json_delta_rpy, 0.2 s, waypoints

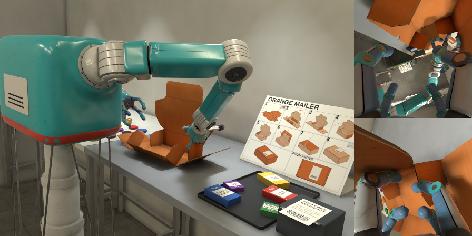R 491 -170 84, 48 62 -61, -78 -1 -62, 37, tips 0 -31 121, 6 0 120, 0 19 91, -19 0 91. L 360 48 164, -3 -85 -52, 93 17 -34, 84, tips 0 49 123, 48 0 123, 0 -48 123, -48 0 123. Base. Camera -454 -991 448, 70 68 -21, 71 -71 4

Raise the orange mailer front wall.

{"right": {"position": {"x": -1.7, "y": -0.7, "z": -7.7}, "rotation": {"roll": -0.1, "pitch": 0.8, "yaw": 0.1}, "thumb": {"thumb_x": 0.0, "thumb_y": 0.1, "thumb_z": 0.0}, "index": {"index_x": 19.9, "index_y": 0.0, "index_z": 7.1}, "middle": {"middle_x": 0.0, "middle_y": 0.3, "middle_z": 0.4}, "ring": {"ring_x": 0.3, "ring_y": 0.0, "ring_z": 0.3}}, "left": {"position": {"x": -8.7, "y": 5.9, "z": 2.0}, "rotation": {"roll": -7.9, "pitch": -2.5, "yaw": -3.3}, "grip": 0.67, "thumb": {"thumb_x": 0.0, "thumb_y": 0.4, "thumb_z": 0.0}, "index": {"index_x": 0.1, "index_y": 0.0, "index_z": 0.4}, "middle": {"middle_x": 0.0, "middle_y": -0.3, "middle_z": 0.0}, "ring": {"ring_x": -0.1, "ring_y": 0.0, "ring_z": 0.4}}}
